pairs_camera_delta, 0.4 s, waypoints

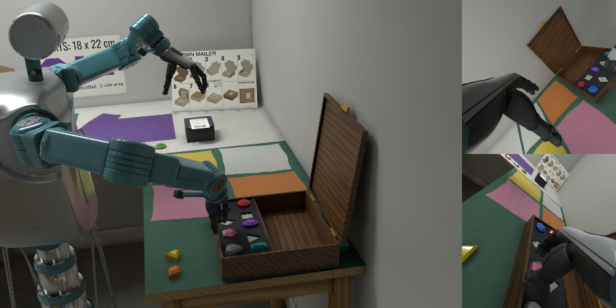R -36 194 1518, 5 91 41, 21 -41 89, 44, tips 15 17 125, 21 76 126, 4 77 125. L -145 -198 1693, 5 91 41, -100 4 2, 96, tips 15 12 123, 21 -106 124, 4 -106 125. Base. Camera 899, -5 -91 -41

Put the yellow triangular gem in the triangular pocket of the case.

R: position x=-113 y=+22 z=+1 rotation rx=+1.0 ry=+14.4 rz=+6.6 grip=+1 thumb thumb_x=+0 thumb_y=-1 thumb_z=+0 index index_x=+0 index_y=+0 index_z=+0 middle middle_x=+0 middle_y=+0 middle_z=+0 | L: position x=+0 y=+0 z=+0 | base forward=+0 left=+0 turn_left=+0.0
